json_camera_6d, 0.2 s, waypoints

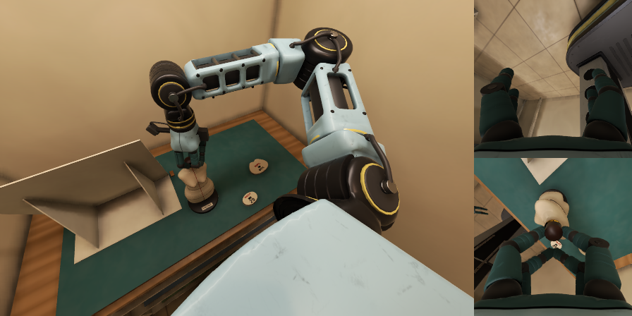R -121 9 458, 0 63 78, 9 -77 63, 17, tips 19 -16 131, 19 18 131, -19 5 127, -19 -5 127. L -110 909 513, 39 73 56, 8 -64 77, 112, tips 19 66 131, 19 -66 131, -19 -66 131, -19 66 131. Base. Head -46 50. Camera 1479, 0 -64 -77
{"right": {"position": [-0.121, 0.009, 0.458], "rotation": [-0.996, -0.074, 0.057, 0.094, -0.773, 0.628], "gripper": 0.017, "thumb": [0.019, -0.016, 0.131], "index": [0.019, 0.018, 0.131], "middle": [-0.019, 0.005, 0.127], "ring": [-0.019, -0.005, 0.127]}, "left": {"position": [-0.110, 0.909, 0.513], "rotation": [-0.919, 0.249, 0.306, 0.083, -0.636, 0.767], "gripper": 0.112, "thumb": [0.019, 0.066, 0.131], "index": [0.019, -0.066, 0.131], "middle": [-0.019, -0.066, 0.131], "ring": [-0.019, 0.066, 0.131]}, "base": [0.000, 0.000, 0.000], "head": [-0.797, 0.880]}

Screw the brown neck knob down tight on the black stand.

{"right": {"position": [-0.124, 0.014, 0.452], "rotation": [-0.845, -0.413, 0.341, 0.536, -0.651, 0.538], "gripper": 0.003, "thumb": [0.019, 0.009, 0.119], "index": [0.019, -0.019, 0.109], "middle": [-0.019, -0.018, 0.111], "ring": [-0.019, 0.019, 0.111]}, "left": {"position": [-0.110, 0.909, 0.513], "rotation": [-0.919, 0.250, 0.306, 0.083, -0.635, 0.768], "gripper": 0.112, "thumb": [0.019, 0.066, 0.131], "index": [0.019, -0.066, 0.131], "middle": [-0.019, -0.066, 0.131], "ring": [-0.019, 0.066, 0.131]}, "base": [0.000, 0.000, 0.000], "head": [-0.797, 0.880]}
